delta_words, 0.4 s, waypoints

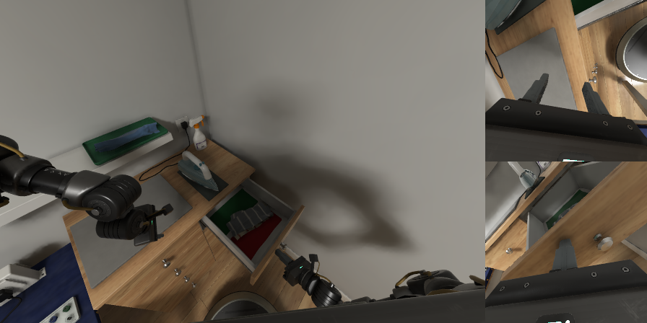R 154 770 213, -59 35 73, 80 39 46, 0. L -304 578 251, -5 92 38, 27 38 -88, 66. Base. Head -5 45. Camera 1575, 0 71 71, 100 0 0

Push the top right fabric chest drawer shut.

R left 11 down 1 away 10 L right 0 B500500500 E499500
